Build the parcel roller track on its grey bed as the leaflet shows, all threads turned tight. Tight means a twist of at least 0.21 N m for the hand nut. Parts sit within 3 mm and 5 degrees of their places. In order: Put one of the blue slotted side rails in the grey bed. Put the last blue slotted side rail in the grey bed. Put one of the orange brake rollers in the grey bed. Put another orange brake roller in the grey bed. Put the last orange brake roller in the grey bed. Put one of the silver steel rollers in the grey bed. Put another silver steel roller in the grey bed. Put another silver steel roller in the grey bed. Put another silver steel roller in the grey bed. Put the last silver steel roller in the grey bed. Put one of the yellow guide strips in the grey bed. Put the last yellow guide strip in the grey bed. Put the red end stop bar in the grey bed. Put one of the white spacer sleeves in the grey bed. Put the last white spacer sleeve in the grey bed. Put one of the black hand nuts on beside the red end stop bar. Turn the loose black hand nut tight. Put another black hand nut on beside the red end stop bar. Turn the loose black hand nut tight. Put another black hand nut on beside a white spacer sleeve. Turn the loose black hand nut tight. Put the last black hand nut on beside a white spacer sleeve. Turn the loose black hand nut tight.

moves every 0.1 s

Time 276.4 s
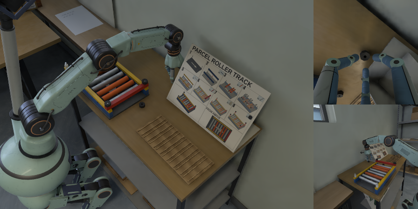C547 R526762533509599490568487428037t500474646i523513646m477513646e447693493

R501510499499491501500t500501500i498499500m501499500
R501515500499492501500t500504499i495497499m505497499
R500516500t500500501i499500500m500500501
R500513500500498500500t500499501i502501501m498501501
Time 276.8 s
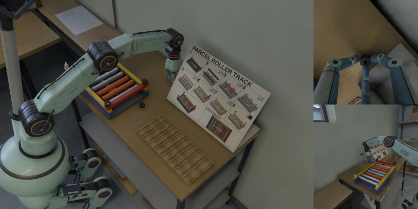C547 R526768533509599490575487435029t500476646i519511645m481511646e448695493

R500507500
hold
hold
Rt500504500i496498500m504498500
hold
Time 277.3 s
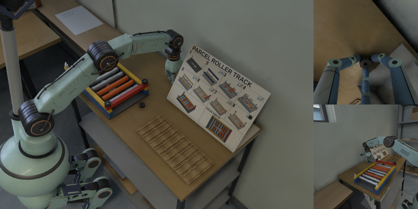C547 R526769533509599490575487435030t500478646i520512647m480512646e448695493

Rt500504500i496497500m504498500
Rt500501500i498499500m502499500
Rt500503499i496498498m504498498
Rt500506498i492495496m508495496
Rt500508497i489494495m511494495
